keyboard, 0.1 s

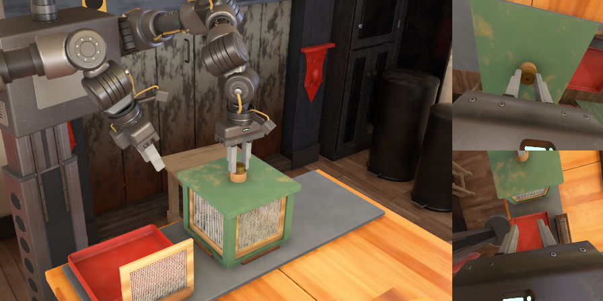R -148 519 948, 34 91 25, 59 0 -81, 40. L 43 592 1064, 0 100 0, -84 0 -54, 27. Base. Camera 1714, 1 46 89, 100 -2 0

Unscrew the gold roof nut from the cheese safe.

L> q12 x27
